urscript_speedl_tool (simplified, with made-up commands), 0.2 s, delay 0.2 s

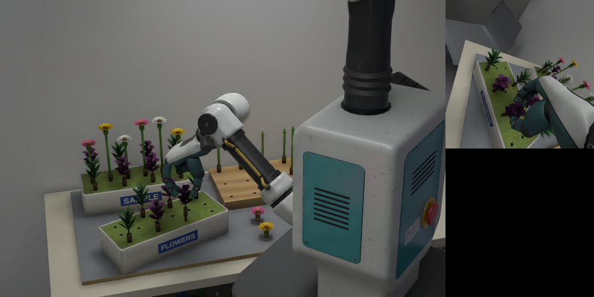R -105 836 1427, 0 100 0, -96 0 27, 25, tips 15 25 124, 24 66 125, 6 64 124, -10 43 56, -22 42 51. Base. Camera 989, -1 46 89, 100 2 0

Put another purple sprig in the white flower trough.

speedl(in_tool([0.000, 0.000, 0.016, 0.00, 0.00, 0.00]), a=5)
rq_move(233)
set_thumb([-0.001, 0.006, -0.003])
set_index([0.000, -0.008, -0.001])
set_middle([0.000, 0.000, 0.000])
set_ring([0.000, 0.000, 0.000])
set_little([0.000, 0.000, 0.000])
set_base([0.000, 0.000, 0.00])
